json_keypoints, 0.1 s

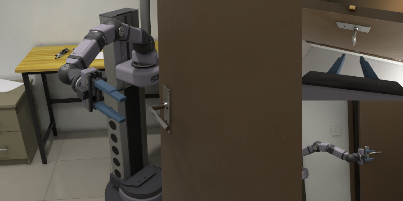R 498 -557 1034, 99 -7 -11, 12 3 99, 60. Camera 1132 -1105 1487, -61 65 -46, 74 67 -3
{"arm": {"points": [378.9, -548.8, 1047.4, 493.1, -558.3, 994.1, 502.4, -556.1, 1073.1]}}

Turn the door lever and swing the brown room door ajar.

{"done": true}
